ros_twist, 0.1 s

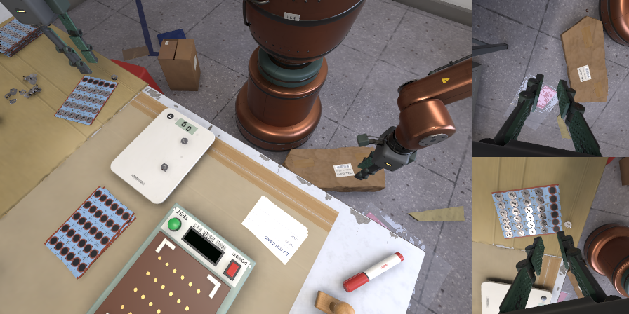R 681 -283 850, 0 0 -100, -89 -46 0, 28. L 397 467 582, -1 0 -100, -99 -11 1, 28. Camera 830 291 1247, -33 -25 -91, -57 82 -2

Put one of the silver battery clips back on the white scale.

right_twist: {linear: {x: 0.000, y: 0.000, z: 0.000}, angular: {x: 0.00, y: 0.00, z: 0.00}}
right_gripper: {position: 0.028}
left_twist: {linear: {x: -0.041, y: -0.131, z: -0.207}, angular: {x: -0.01, y: 0.02, z: -0.46}}
left_gripper: {position: 0.028}
